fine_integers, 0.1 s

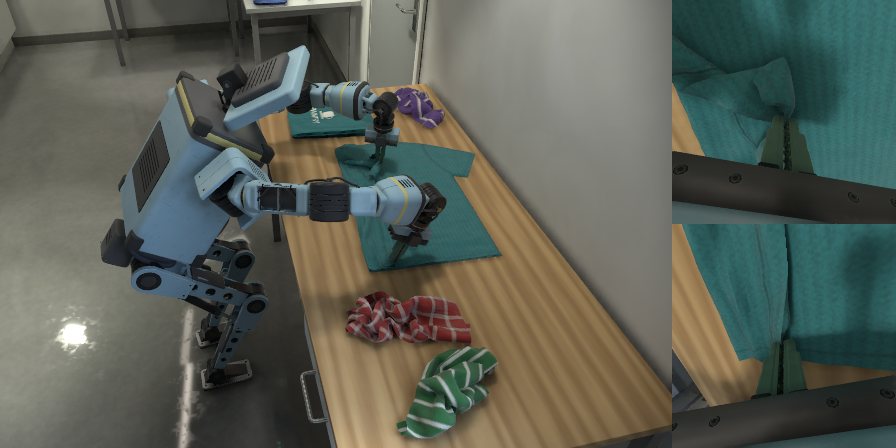R 496 -465 808, -39 5 -92, 91 -13 -39, 3. L 642 -21 833, -4 1 -100, 84 -53 -4, 4. Base. Camera -70 -1495 1893, 27 72 -64, 94 -35 0
49606,-46536,80756,-21240,-18475,3822,250,64231,-2063,83340,-27281,-15016,531,381,0,0,0

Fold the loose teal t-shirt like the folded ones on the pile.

49610,-46560,80786,-21256,-18477,3827,382,64243,-2073,83314,-27281,-15025,530,380,-3,0,0
